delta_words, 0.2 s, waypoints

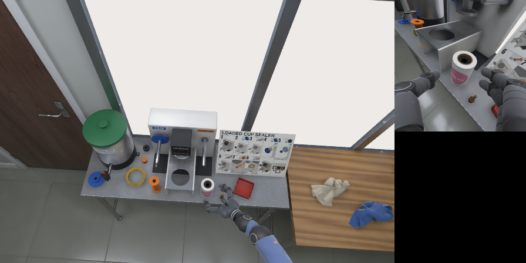R 128 1422 435, -47 57 67, 78 -9 62, 90, tips 0 -57 176, 15 56 178, -15 55 178. Base. Camera 1550, 2 86 50, 100 -3 0

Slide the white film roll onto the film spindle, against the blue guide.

R right 6 down 15 away 2 tipnear 3 cw 2 tipleft 3 open 1t500500500i500500500m500501500 B500500500
